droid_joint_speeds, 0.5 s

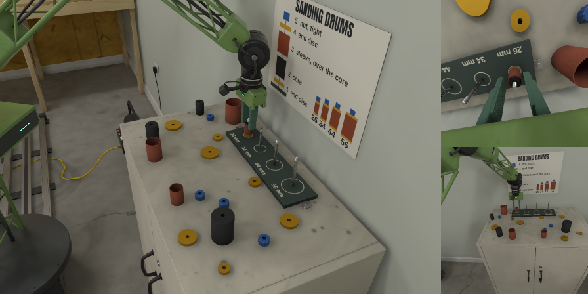R joints -10 47 81 0 52 -24, 973 167 48, 0 0 -100, -57 82 0, 35. Torso joints 618. Base. Camera 1069 -783 656, -15 79 -59, 98 20 1

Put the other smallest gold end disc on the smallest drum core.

[0.16, -0.11, -0.04, 0.00, 0.15, -0.16, 0.64, 0.000, 0.000, 0.000, 0.000]
